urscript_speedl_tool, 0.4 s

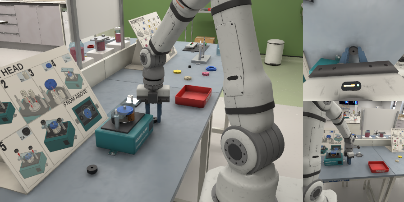R 4 469 935, 0 100 0, 100 0 -6, 26. Camera 484, 0 39 92, 100 1 0

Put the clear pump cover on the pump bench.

speedl(in_tool([0.000, 0.000, 0.000, 0.00, 0.00, 0.00]), a=5)
rq_move(154)
